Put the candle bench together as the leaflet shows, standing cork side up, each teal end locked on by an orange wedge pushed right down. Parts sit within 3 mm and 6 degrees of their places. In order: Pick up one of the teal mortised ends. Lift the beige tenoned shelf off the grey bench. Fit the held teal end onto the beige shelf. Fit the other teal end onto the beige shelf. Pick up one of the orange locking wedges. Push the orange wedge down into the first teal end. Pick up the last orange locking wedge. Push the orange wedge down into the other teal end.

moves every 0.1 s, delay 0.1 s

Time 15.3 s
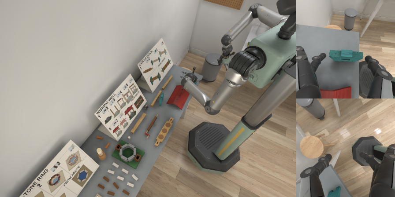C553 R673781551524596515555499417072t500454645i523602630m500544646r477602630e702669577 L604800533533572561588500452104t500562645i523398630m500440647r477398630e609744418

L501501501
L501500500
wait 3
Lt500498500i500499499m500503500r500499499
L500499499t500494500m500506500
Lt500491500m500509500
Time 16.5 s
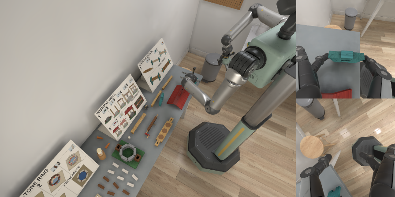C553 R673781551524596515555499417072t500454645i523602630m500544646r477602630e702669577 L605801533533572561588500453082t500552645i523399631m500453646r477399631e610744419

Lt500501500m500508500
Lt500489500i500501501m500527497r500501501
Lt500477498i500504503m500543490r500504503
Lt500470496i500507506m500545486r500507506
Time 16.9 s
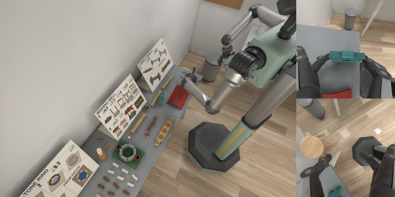C553 R673781551524596515555499417072t500454645i523602630m500544646r477602630e702669577 L605801533533572561588500453077t500552645i523399631m500457646r477399631e610744419

Lt500467496i500507505m500543485r500507505
Lt500467495i500506505m500542481r500506505
Lt500470496i500507505m500541482r500507505
Lt500471496i500507504m500539484r500507504
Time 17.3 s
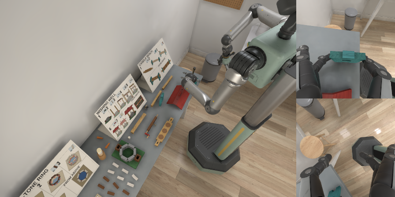C553 R673781551524596515555499417072t500454645i523602630m500544646r477602630e702669577 L605801533533572561588500453074t500551645i523407637m500459646r477407637e610744419

L500496499t500474497i500504503m500536487r500504503
L500492498t500477498i500503502m500532490r500503502
L500486497t500480499i500504502m500529492r500504502
L500481494501502498500t500482499i500501500m500527493r500501500
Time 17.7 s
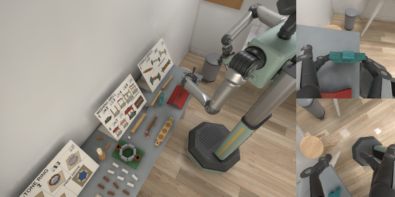C553 R673781551524596515555499417072t500454645i523602630m500544646r477602630e702669577 L604799533533572561588500453075t500550645i523412641m500458643r477412641e609744419

L500478488503505497500t500484499i500501500m500525494r500501500
L499477482505508495500t500486499i500503501m500523495r500503501e481495489
L498478476506510494500t500486500i500505502m500521496r500505502e469489481
L497480471507512493500t500487500i500505502m500520496r500505502e461483477
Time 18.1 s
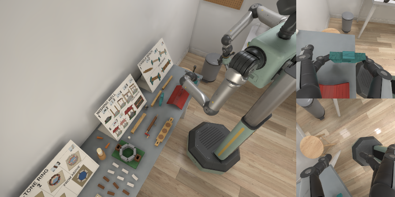C553 R673781551524596515555499417072t500454645i523602630m500544646r477602630e702669577 L604791529540568562585499447076t500551645i523416642m500458643r477416642e605743416

L497482470507512492500i500505502m500519497r500505502e461480477
L498484472507511492500t500488500e464480480
L499487477506510493500m500518497e470482485
L500491483504507495500t500485500m500520497e477485491
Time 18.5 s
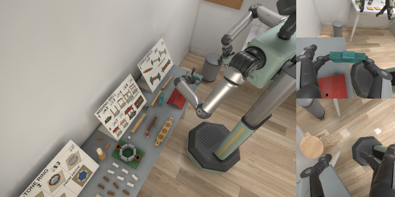C553 R673781551524596515555499417072t500454645i523602630m500544646r477602630e702669577 L603783517556557560575496433076t500551645i523422645m500458643r477422645e589735406

L499494490503505497500t500478498i500499500m500529493r500499500e485489495
L500496494t500468496m500542486e491493498
L501498498501501499500t500467495m500543485e495497500
L502499499t500467495e498500501
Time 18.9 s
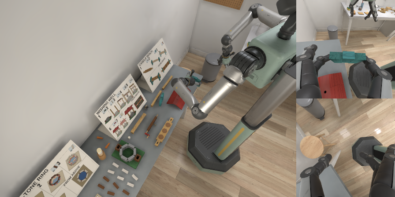C553 R673781551524596515555499417072t500454645i523602630m500544646r477602630e702669577 L602780512564552557569496428075t500551645i523421645m500458643r477421645e582730402

Li500501500r500501500
hold
hold
B500501500
B499506502
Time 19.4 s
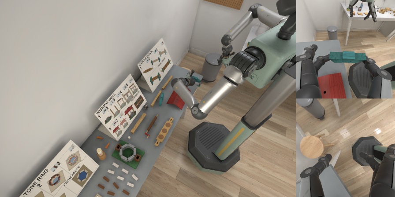C553 R673781551524596515555499417072t500454645i523602630m500544646r477602630e702669577 L602780511564551557569495427075t500551645i523422645m500458643r477422645e582730402

B499513505
B498520509
B497526512
B496533514
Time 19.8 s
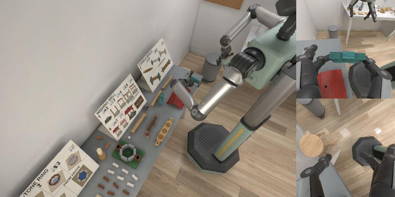C553 R668781548523596515556499417072t500454645i523602630m500544646r477602630e696669574 L598780508563551558570495428074t500551645i523422645m500458643r477422645e579730398

B495539516
B494544519
B494550522
B494555524
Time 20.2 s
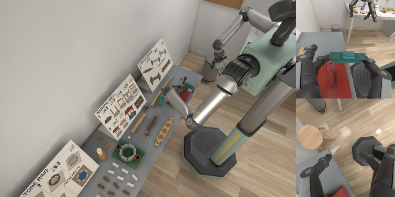C553 R650781536523596516560499420072t500454645i523602630m500544646r477602630e678669564 L583780492560551561573495432074t500551645i523422645m500458643r477422645e569730381

B493559525
B492562527
B491565528
B491567529
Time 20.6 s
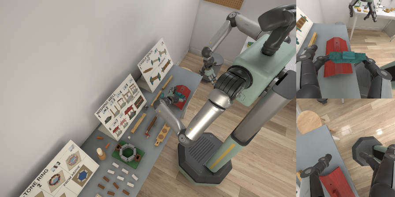C553 R625781517521596518566499425072t500454645i523602630m500544646r477602630e650669546 L561780468556551566578495438074t500551645i523422645m500458643r477422645e555730356

B491569530
B491570531
B491570530
B491568529
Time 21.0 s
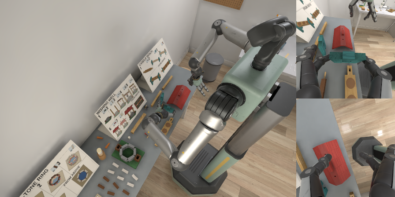C553 R597781491520596520573499431072t500454645i523602630m500544646r477602630e619669523 L537780436550551570583495445075t500551645i523422645m500458643r477422645e542730325

B491568529
B491565528
B492562527
B493558526
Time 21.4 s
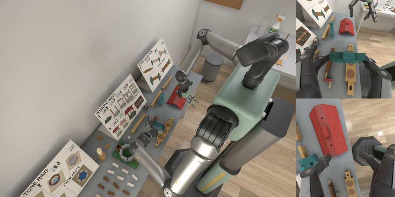C553 R571781463518596521578499438072t500454645i523602630m500544646r477602630e591669497 L517780403543551574588495452075t500551645i523422645m500458643r477422645e531730293

B493555524
B494551522
B495544519
B495539517
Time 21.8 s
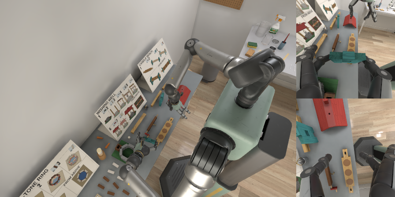C553 R552781439517596523583499444072t500454645i523602630m500544646r477602630e569669474 L502780375538551577591495459075t500551645i523422645m500458643r477422645e525730267

Lm500543486 B496533514
B497526511
B498520509
B498513506
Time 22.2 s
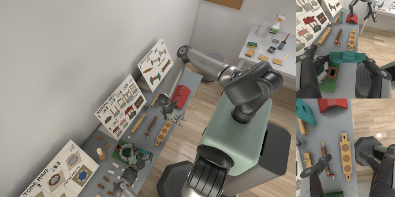C553 R542781423515596523585499447072t500454645i523602630m500544646r477602630e557669459 L494780358534551579593495463075t500551645i523422645m500458643r477422645e522730250

hold
hold
hold
hold
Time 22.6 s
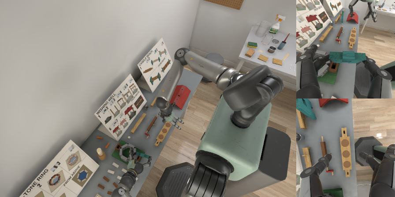C553 R539781420515596524586499448072t500454645i523602630m500544646r477602630e555669456 L493780354534551579593495464075t500551645i523422645m500458643r477422645e521730246

hold
hold
hold
hold
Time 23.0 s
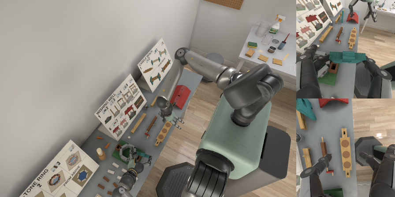C553 R539781420515596523585499448072t500454645i523602630m500544646r477602630e555669456 L493780354534551579593495464075t500551645i523422645m500458643r477422645e521730246

hold
R500505498
R497512494
R495521489
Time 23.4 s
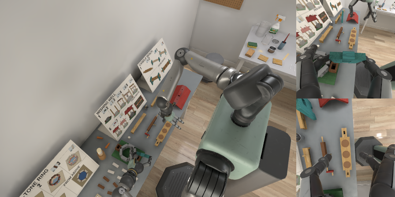C553 R539782419515596523585499448072t500454645i523602630m500544646r477602630e554670455 L493780354534551579593495464075t500551645i523422645m500458643r477422645e521730246

R493527486500500501500
R492529486
R493526487 Lt500468494m500543487
R495519491
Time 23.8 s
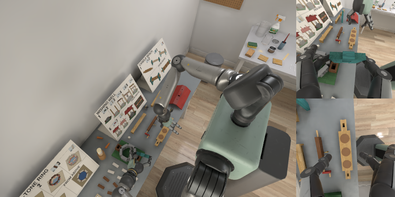C553 R536793414515596523585499448072t500454645i523602630m500544646r477602630e550678449 L493780354534551579593495464075t500551645i523422645m500458643r477422645e521730246

R498511495
R500505498500500501500
hold
hold
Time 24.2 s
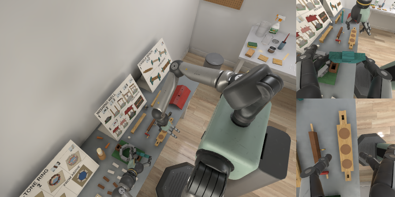C553 R534798411515596523585500448072t500454645i523602630m500544646r477602630e548683446 L493780354534551579593495464074t500550645i523422645m500458643r477422645e521730246

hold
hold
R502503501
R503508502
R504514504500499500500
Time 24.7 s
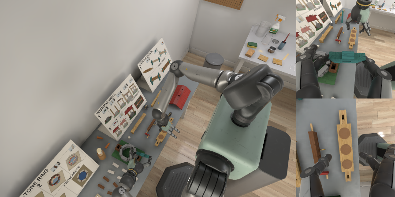C553 R534800411514596523585500448072t500454645i523602630m500544646r477602630e548683446 L493780354534551579593495464074t500550645i523422645m500458643r477422645e521730246

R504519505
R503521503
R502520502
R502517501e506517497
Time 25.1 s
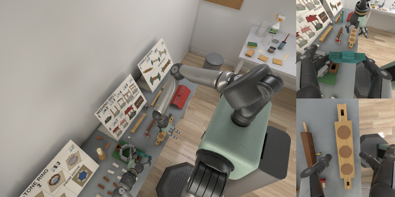C553 R535808413514596523586500449072t500454645i523602630m500544646r477602630e549688445 L493780354534551579593495464074t500550645i523422645m500458643r477422645e521730246

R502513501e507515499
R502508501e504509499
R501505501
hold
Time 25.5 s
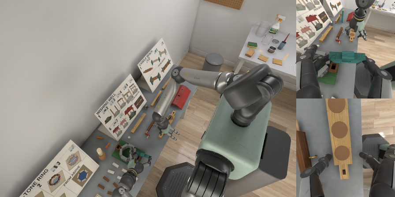C553 R535813413514596523586500449072t500454645i523602630m500544646r477602630e551693444 L493780354534551579593495464074t500550645i523422645m500458643r477422645e521730246

hold
hold
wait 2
R501496500
R501492500
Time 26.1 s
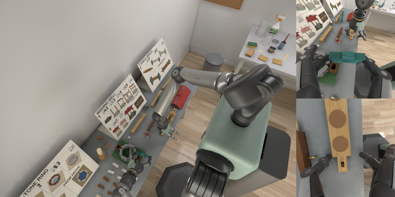C553 R535813413514596523586500449072t500454645i523602630m500544646r477602630e551694444 L493780354534551579593495464074t500550645i523422645m500458643r477422645e521730246

R501486499
R501481499
R500479499
R500478499
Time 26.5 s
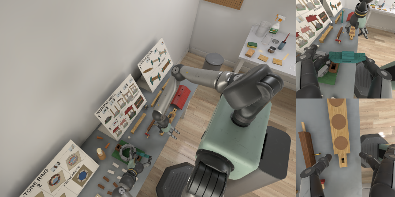C553 R535807413514596523586500449072t500454645i523602630m500544646r477602630e551691445 L493780354534551579593495464074t500550645i523422645m500458643r477422645e521730246

R501479499500502501500
R501481501500506502500
R502487504498514504500
R504492507497522506500
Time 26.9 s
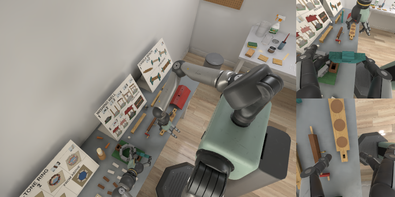C553 R535798413513597522582502443072t500454645i523602630m500544646r477602630e552686449 L493780354534551579593495464074t500550645i523422645m500458643r477422645e521730246

R505496509497528508500
R505498510496532509500
R505499510495534509500e532500523
R506500510495534508500e532500521
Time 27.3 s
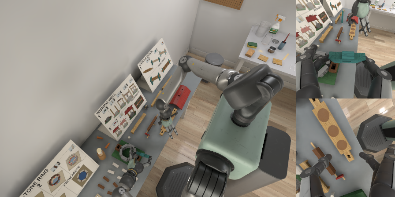C553 R536797417508599512550506414072t500454645i523602630m500544646r477602630e563685458 L493780354534551579593495464074t500550645i523422645m500458643r477422645e521730246

R505499510495534506500e533502519
R505499511494534505500e535500519
R505499511493534505500
R505500510493534505500
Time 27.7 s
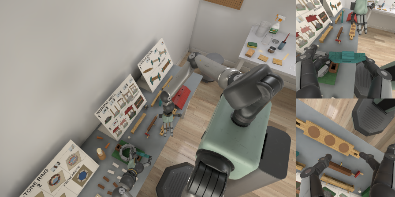C553 R538797421503600501501501400072t500454645i523602630m500544646r477602630e577685466 L493780354534551579593495464074t500550645i523422645m500458643r477422645e521730246

R506500510492534503500
R505499510491534502500
R505499511491534501500
R505500510491534500500e528497507
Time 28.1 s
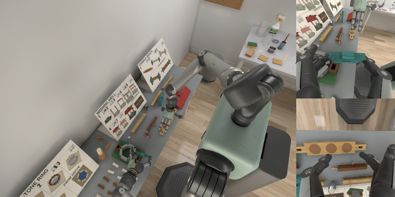C553 R540797425496599489452489413072t500454645i523602630m500544646r477602630e593686471 L493780354534551579593495464074t500550645i523422645m500458643r477422645e521730246

R505500510490533499500
R505499510490533498500
R505499510489533497500
R505500510488533497500
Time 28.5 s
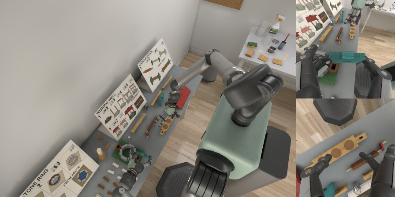C553 R542797429489597479416480450072t500454645i523602630m500544646r477602630e604685473 L493780354534551579593495464074t500550645i523422645m500458643r477422645e521730246

R505500510488532496500
R506500510488532494500
R505500510487532493500
R504500510487531493500
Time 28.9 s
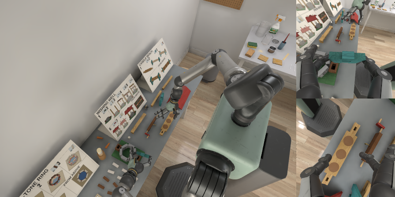C553 R544798433483593468402482500072t500454645i523602630m500544646r477602630e614686473 L493780354534551579593495464074t500550645i523422645m500458643r477422645e521730246

R504499509487529493500e510498500
R505499508488526493500
R503499507490520495500
R503500504494513496500
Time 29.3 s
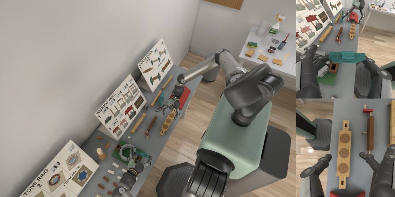C553 R545797437477588459409496542072t500454645i523602630m500544646r477602630e620685472 L493780354534551579593495464074t500550645i523422645m500458643r477422645e521730246

R502500501497506498500
hold
hold
hold
hold
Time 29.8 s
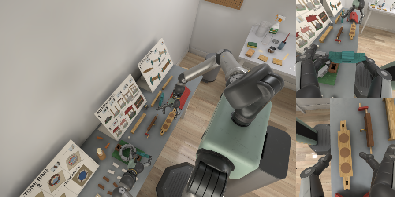C553 R546798438476587457413500549072t500454645i523602630m500544646r477602630e621685472 L493780354534551579593495464074t500550645i523422645m500458643r477422645e521730246

hold
R501503499
R501508498
R502515496
R502520496500501500500
R501523496
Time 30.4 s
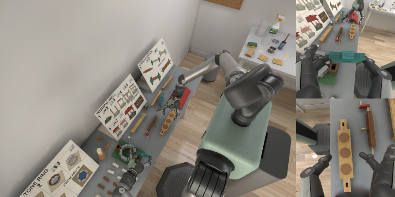C553 R546801437476587457413500549072t500454645i523602630m500544646r477602630e620687472 L493780354534551579593495464074t500550645i523422645m500458643r477422645e521730246

R500522497
R499518497
R500515498
R500509499
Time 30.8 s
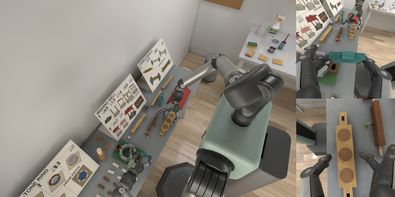C553 R546811436476587456413501550072t500454645i523602630m500544646r477602630e617693470 L493780354533551579593495464074t500550645i523422645m500458643r477422645e521730246

R501505499
hold
hold
hold
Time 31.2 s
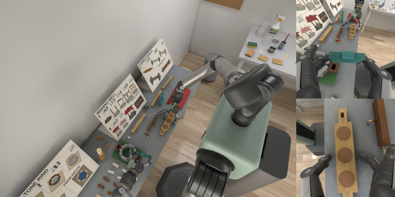C553 R546814436475587457413500550072t500454645i523602630m500544646r477602630e615695469 L493780354534551579593495464074t500550645i523422645m500458643r477422645e521730246

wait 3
Rt500501500m500498500
Rt500505500m500495500
Rt500508500m500491500
Rt500511500m500489500
Rt500512500m500489500
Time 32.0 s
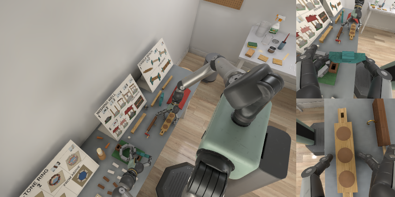C553 R546814436475587457413500550062t500459645i523602630m500538646r477602630e616695469 L493780354534551579593495464074t500550645i523422645m500458643r477422645e521730246

Rt500510500m500495500
Rt500505500m500495500
Rt500501500m500499500
R500499499t500510497i500499501m500481495r500499501
Rt500522493i500496503m500466487r500496503
Rt500529490i500493506m500458481r500493506
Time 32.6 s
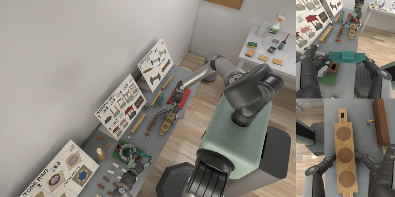C553 R545814436475587457413500550044t500468645i523601630m500529646r477601630e615695469 L493780354534551579593495464074t500550645i523422645m500458643r477422645e521730246

Rt500526491i500493505m500462483r500493505
Rt500525492i500494505m500463485r500494505
R501499499t500523493i500493505m500466487r500493505
Rt500522494i500493504m500468488r500493504 L501500500
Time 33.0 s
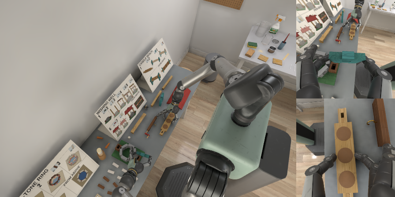C553 R545814436475587457413500550042t500469644i523594637m500528646r477594637e615695469 L493780354534551579593495464074t500550645i523422645m500458643r477422645e521730246

R501497499t500521494i500495503m500469489r500495503 L501501505
R501495499t500520495i500495503m500470490r500495503 L502503511500501500500
R499489498t500519495i500493504m500471490r500493504 L503507517500502499500
R497483496 L503510521500502499500
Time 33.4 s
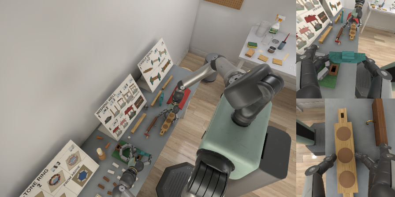C553 R545813435475587457413500550043t500468644i523587641m500529646r477587641e616694469 L494781357534551579593495463074t500550645i523422645m500458643r477422645e520731248

R493477491m500472490 L502512520500502499500
R488474485t500518495i500497501r500497501e497490504 L502513516
R482474477m500472491r500497501e491493503 L502510508500501500500
R478475471i500497501r500497501e487499501 L502507502
